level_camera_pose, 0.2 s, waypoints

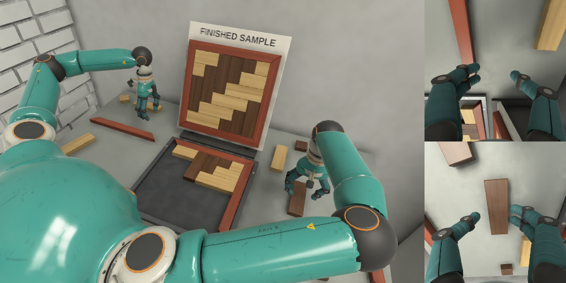R 302 625 476, 1 100 0, -92 0 39, 53, tips 0 -35 145, 12 34 147, -12 34 147. L -237 604 852, 0 100 -1, 43 1 90, 53, tips 0 36 145, 12 -34 147, -12 -34 147. Base. Camera 680, 2 66 75, 100 -3 0
R575656369501600500408500539053t500500500i500500500m500500500 L441651463500600499543501590053t500500500i500500500m500500500 B500500500

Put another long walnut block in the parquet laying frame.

R575656369500600500408500539053 L433651479500600499542501591053i500499500
